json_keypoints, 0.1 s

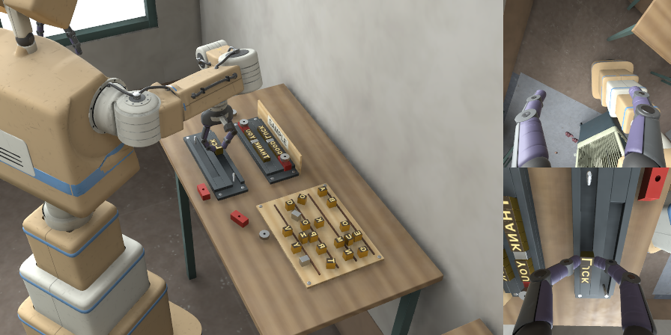R 421 -194 46, -1 0 -100, -82 57 1, 16, tips 0 -17 145, 0 16 145. L 347 300 276, 0 0 -100, 0 -100 0, 126, tips 0 75 146, 0 -74 147. Base. Camera -711 -996 1239, 63 38 -68, 52 -85 0
{"right": {"points": [421.6, -193.4, 165.5, 435.6, -204.2, 45.4, 405.6, -183.3, 45.6], "thumb": [0.0, -17.1, 145.0], "index": [0.0, 16.0, 145.0]}, "left": {"points": [346.7, 300.0, 395.6, 346.5, 226.9, 275.7, 346.5, 373.0, 275.6], "thumb": [0.0, 74.6, 146.0], "index": [0.0, -74.0, 146.6]}, "base": [0.0, 0.0, 0.000]}

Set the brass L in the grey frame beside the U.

{"right": {"points": [422.0, -193.0, 163.4, 430.3, -199.2, 43.3, 412.5, -186.8, 43.4], "thumb": [0.0, -5.7, 140.5], "index": [0.0, -1.6, 137.9]}, "left": {"points": [346.9, 299.7, 395.6, 346.6, 226.6, 275.7, 346.5, 372.7, 275.6]}}
